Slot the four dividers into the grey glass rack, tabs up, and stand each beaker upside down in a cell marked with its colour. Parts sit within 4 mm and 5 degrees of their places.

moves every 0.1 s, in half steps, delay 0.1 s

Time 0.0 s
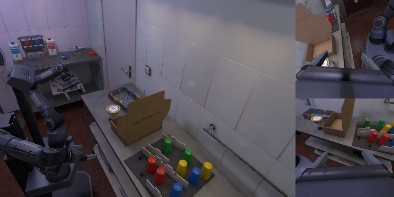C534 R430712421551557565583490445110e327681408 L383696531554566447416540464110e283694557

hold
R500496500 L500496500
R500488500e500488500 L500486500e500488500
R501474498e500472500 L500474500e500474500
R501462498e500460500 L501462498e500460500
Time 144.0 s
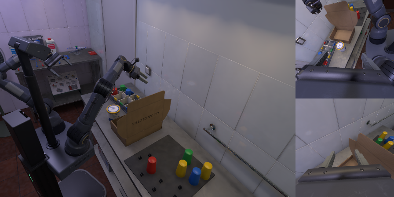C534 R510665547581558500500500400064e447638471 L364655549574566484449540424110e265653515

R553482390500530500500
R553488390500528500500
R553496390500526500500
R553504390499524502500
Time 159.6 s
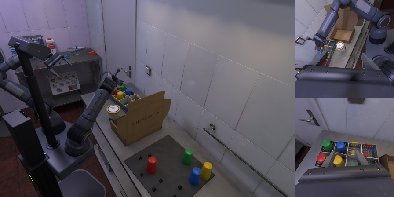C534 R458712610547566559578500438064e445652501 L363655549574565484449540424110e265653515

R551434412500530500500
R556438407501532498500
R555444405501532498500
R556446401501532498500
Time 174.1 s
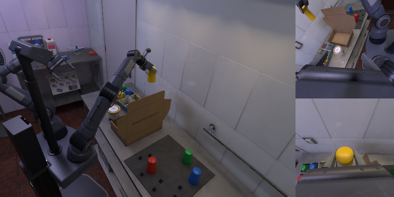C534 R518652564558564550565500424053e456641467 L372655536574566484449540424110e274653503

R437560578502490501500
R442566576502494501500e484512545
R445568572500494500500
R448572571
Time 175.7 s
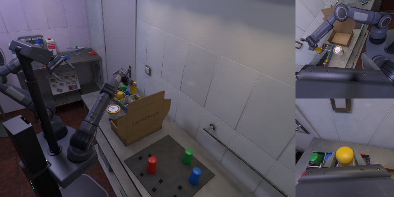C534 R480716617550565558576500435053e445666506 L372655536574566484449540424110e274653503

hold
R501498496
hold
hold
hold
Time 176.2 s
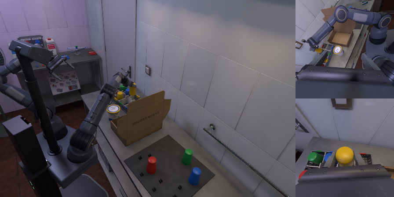C534 R480719618550565558576500435053e445667506 L372655536574565484449540424110e274653503

R501498496
R503498495
hold
R502498494
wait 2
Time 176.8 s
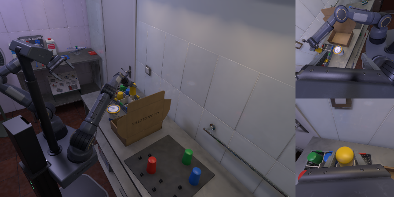C534 R481719617550565558576500435053e445667506 L372655536574565484449540424110e274653503

R507500506
R515506514
R517534515
R514562510502500499500e497532520
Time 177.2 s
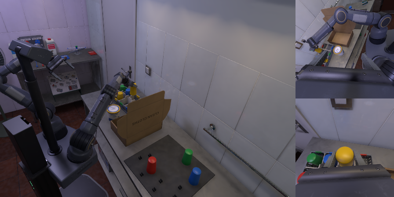C534 R482720620550565558576500435053e445670508 L372655536574565484449540424110e274653503

R507588504
R502594499
R501588496500500500500
R499572496
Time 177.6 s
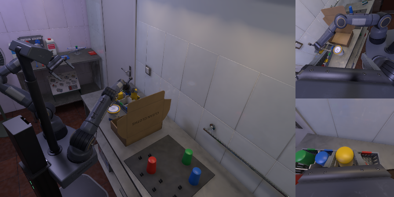C534 R484736621550564559576500435053e445677512 L372655536574565484449540424110e274653503

R499550496
R499530496
R501512498
hold
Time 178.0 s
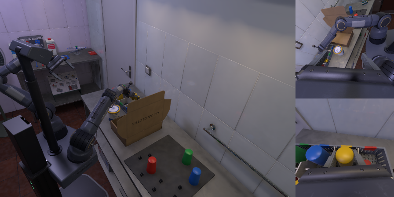C534 R484748621550564559576500435053e445682514 L372655536574565484449540424110e274653503

hold
R499500496
hold
hold
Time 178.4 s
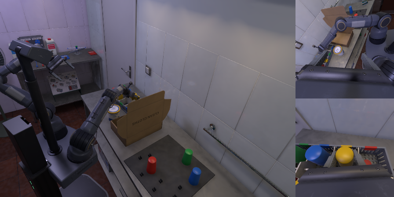C534 R484748621550564559576500435053e445682514 L372655536574565484449540424110e274653503

R501500496500500500511
hold
hold
hold
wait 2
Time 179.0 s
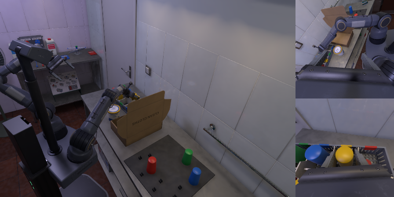C534 R484749621550564558576500435064e445682514 L372655536574565484449540424110e274653503

R501494498
R501484498
R501468496
R501442488
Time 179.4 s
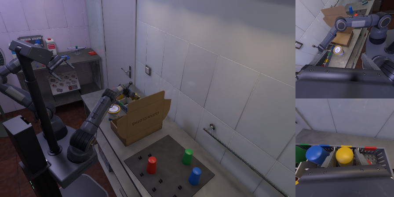C534 R484748621550564559576500435064e445682514 L372655536574565484449540424110e274653503

R502420476
R506410456
R508408438e509414442
R511408428e508412434
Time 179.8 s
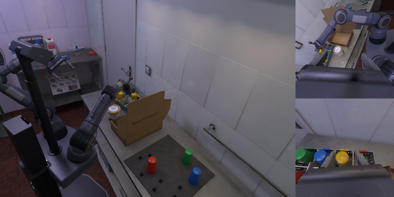C534 R485731615550564559576500435064e447671508 L372655536574565484449540424110e274653503

R514410427e511422430
R517410424e514430425
R517416422e513438423
R518414420499500502500e512442418
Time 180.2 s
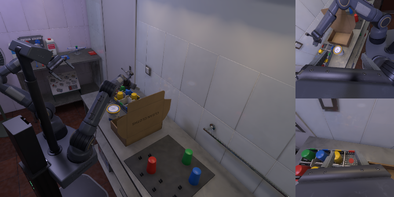C534 R487712600550564559576500435064e448654493 L372655536574565484449540424110e274653503

R518418418
R519420416498502501500
R519422414498504501500
R522424411498510501500
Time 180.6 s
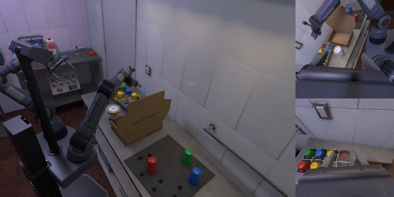C534 R491696583550564558576500435064e450643475 L372655536574565484449540424110e274653503

R525426407500516500500
R523432407499520502500
R526432403498522501500
R527436402498524501500
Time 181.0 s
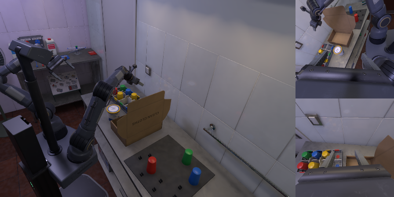C534 R496681564555565552568501427064e449636459 L372655536574566484449540424110e274653503

R528442398498526501500
R528448396499526502500
R532450390499528502500
R529458392498528501500
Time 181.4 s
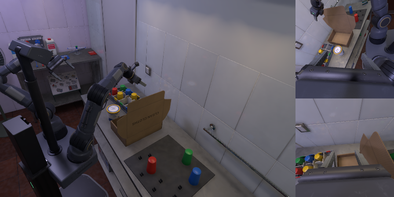C534 R502669543563566541554501416064e446632446 L372655536574566484449540424110e274653503

R530462390498530501500
R530470388499530502500
R531478384499530502500
R530488380498532501500
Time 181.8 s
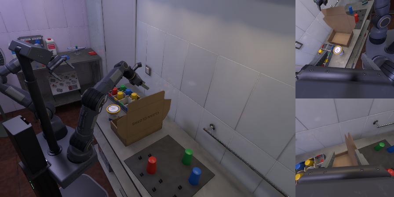C534 R508662521569567526535501406064e442631434 L372655536574566484449540424110e274653503

R527498383499532502500
R526508381499532502500
R526516381499532502500
R523526384499532502500
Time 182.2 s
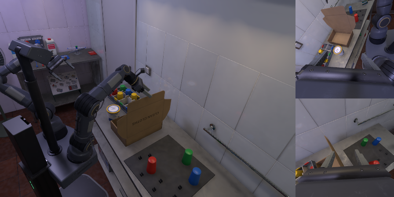C534 R514663496572568510513500401064e438632422 L372655536574566484449540424110e274653503

R522536388499532502500
R519546391499532502500
R516554396499530502500
R512562404500530500500
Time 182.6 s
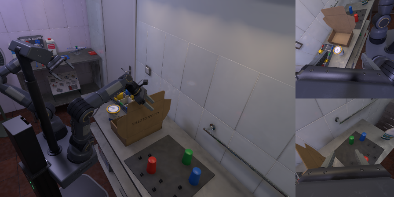C534 R519671473572569493490501400064e433633413 L372655536574566484449540424110e274653503

R511572406499530502500
R508578411499528502500
R506586417499528502500
R503590426500526500500
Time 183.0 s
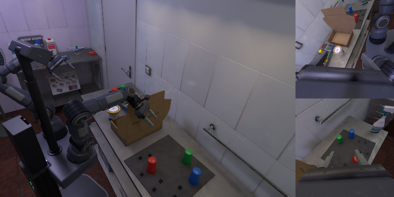C534 R521686454568570479470500405064e429633410 L372655535574566484449540424110e274653503

R501594434500524500500
R499598444499524502500
R497604449499522502500
R499608458499520502500
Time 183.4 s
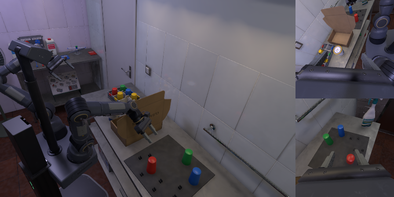C534 R521707441563570467453500412064e430632413 L372655535574566484449540424110e274653503

R496606468500518500500
R498602479
R497594487502504501500
R498566493
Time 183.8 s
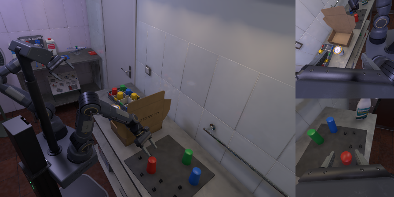C534 R521729435559570461445500417064e440632425 L372655536574566484449540424110e274653503

R499540498
R499520498
hold
hold
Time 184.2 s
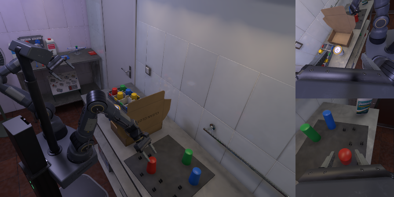C534 R521737434559571461445500417064e447633431 L372655536574566484449540424110e274653503

hold
hold
R499498502
R499498504
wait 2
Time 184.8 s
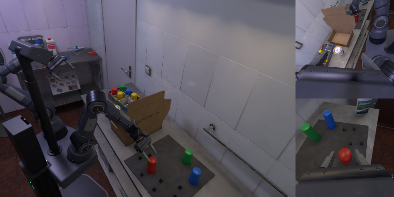C534 R521736434559571461445500417064e447633431 L372655536574566484449540424110e274653503

hold
R503510497
R505524495
R510542492
R513550489
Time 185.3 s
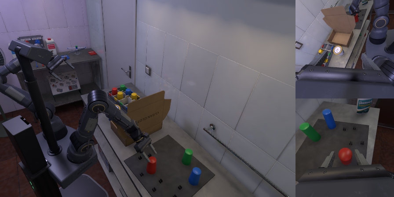C534 R521738434559571461445500417064e449634433 L372655535574566484449540424110e274653503

R511544491e539518540
R508532494
R502514499
hold
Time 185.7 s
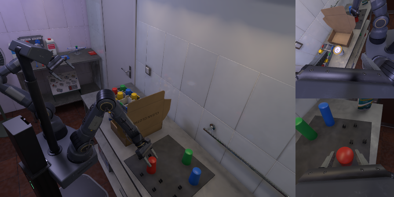C534 R524748433559571461445500417064e457637440 L372655536574566484449540424110e274653503

hold
hold
R499500498498500499497
hold
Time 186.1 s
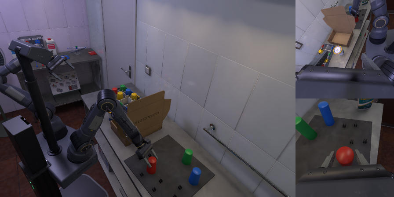C534 R524748433559571461445500417064e457637440 L372655536574566484449540424110e274653503

R500500500500500500500
R500498500
R500498500500500500497
R498498499500500500497
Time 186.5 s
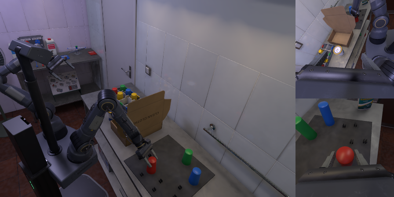C534 R524748433559571461445500417061e457637441 L372655536574566484449540424110e274653503

hold
R499500498500500500497
hold
R501500498500500500497
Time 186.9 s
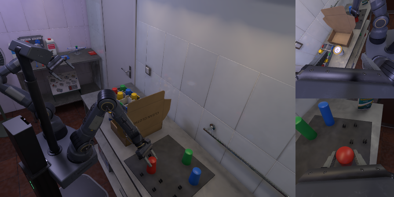C534 R524748433559571461445500417055e457637441 L372655536574566484449540424110e274653503

R500498500
R498498499500500500497
R498498499
hold
R500496500
